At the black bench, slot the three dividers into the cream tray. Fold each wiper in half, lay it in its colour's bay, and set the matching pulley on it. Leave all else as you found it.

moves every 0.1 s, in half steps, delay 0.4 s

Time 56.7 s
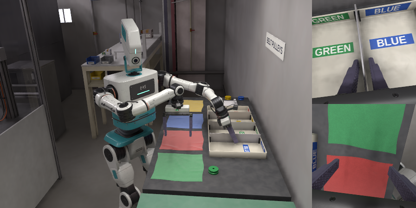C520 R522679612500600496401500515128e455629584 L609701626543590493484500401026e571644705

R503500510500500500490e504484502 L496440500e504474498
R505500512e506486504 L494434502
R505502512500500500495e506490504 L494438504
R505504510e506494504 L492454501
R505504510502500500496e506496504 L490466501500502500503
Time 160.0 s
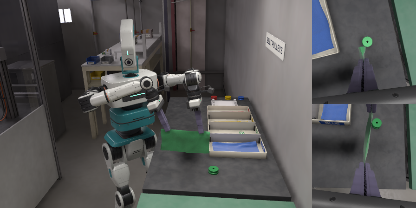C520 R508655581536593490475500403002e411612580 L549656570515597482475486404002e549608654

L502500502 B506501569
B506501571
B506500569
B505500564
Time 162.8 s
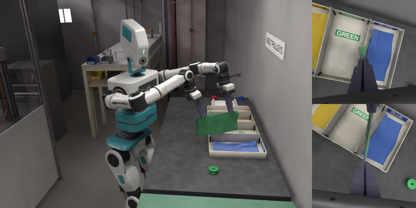C520 R558655618536593508523500403002e473612572 L600656628522597491523486404002e560608703

hold
hold
hold
R519500521500512498500 L522500505494510496500
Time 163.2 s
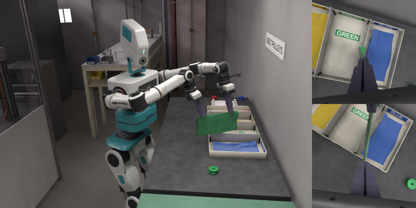C520 R558655618536593508523500403002e473612572 L600656628522597491523486404002e560608703

R537500544498522494500 L543498511487522491500
R545500553496524494500 L551500517482524493500
R543498547498524494500 L545500513484522495500
R538498538498522494500 L540500507484520495500
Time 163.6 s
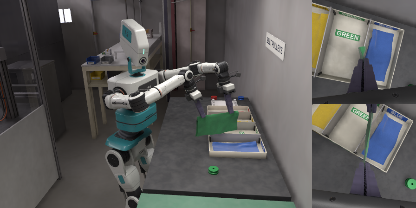C520 R559655618537593508522500402002e473612572 L600656628522597490522485403002e560608703

R536500532498520496500 L538500504484518495500
R538498531498516496500 L538498504486516495500
R537500524498514496500 L536498502486514497500
R533500514500512498500 L532500498486512499500
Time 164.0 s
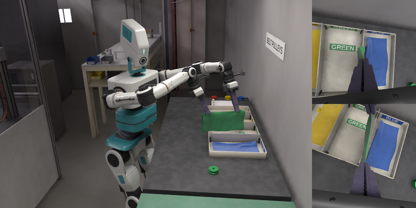C520 R568655629541591499504498400002e483609581 L611656631524594475504473404002e565610713

R532500508500510498500 L532502496488510499500
R532508506500508498500 L531510492488508499500
R530520502500506498500 L529520490488506501500
R526532500500504500500 L527530492490504501500
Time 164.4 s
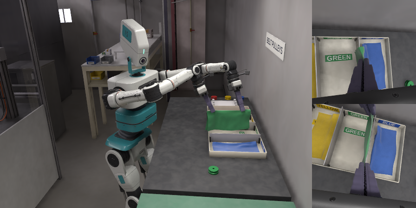C520 R576655635543590493491496400002e490607591 L619655631522590462492463407002e568614720

R520538499 L518538493494502500500
R510538499500502498500 L510540497
R502540498 L504538498498500500500
R498540498 L500540498
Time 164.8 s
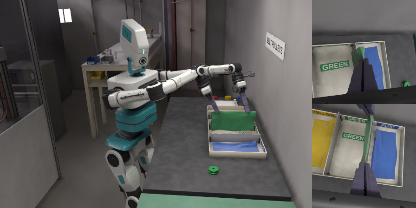C520 R583658636543590491485497401002e494608597 L625659630519586453487455412002e569618720

R498540498 L500540498
R500524498 L500526498
L500508500
R498500500
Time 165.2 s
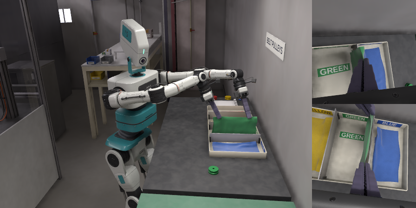C520 R585667635543590490484497401002e496612598 L627667629519585451487453413002e569623720

hold
hold
L500500500
hold
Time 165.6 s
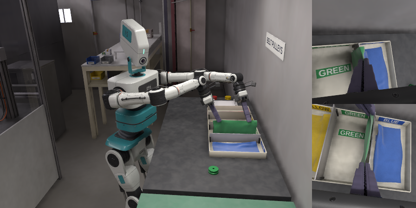C520 R585671635543590490484497401002e496615597 L627672628519585451486453413002e570625721

hold
hold
hold
hold
